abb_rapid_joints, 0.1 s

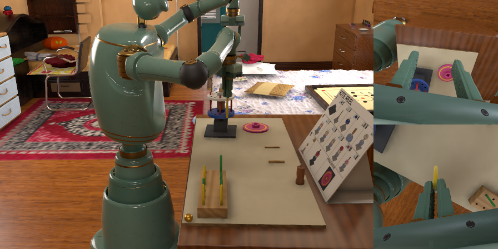R joints 99 45 -76 116 144 -130 74, 425 -189 259, 0 -1 -100, 71 -71 1, 7. L joints 132 59 -100 96 160 -135 -8, 462 344 374, 1 0 -100, 99 -11 1, 52. Torso joints 312. Base. Camera 382 -1775 730, -7 93 -35, 100 6 -3
T_ROB_R: MoveAbsJ [98.6,45.4,-75.9,116.5,143.7,-129.9,73.9], vmax, fine, tool0;
T_ROB_R: g_MoveTo 6.5;
T_ROB_L: MoveAbsJ [131.6,58.6,-99.9,95.6,159.9,-135.4,-7.5], vmax, fine, tool0;
T_ROB_L: g_MoveTo 51.6;
Set_torso [312.0];
Set_base [0.0,0.0,0.0];

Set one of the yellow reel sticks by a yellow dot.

T_ROB_R: MoveAbsJ [101.8,36.7,-77.0,113.3,145.5,-129.2,79.6], vmax, fine, tool0;
T_ROB_R: g_MoveTo 0.0;
T_ROB_L: MoveAbsJ [131.6,58.6,-99.9,95.6,160.0,-135.4,-7.6], vmax, fine, tool0;
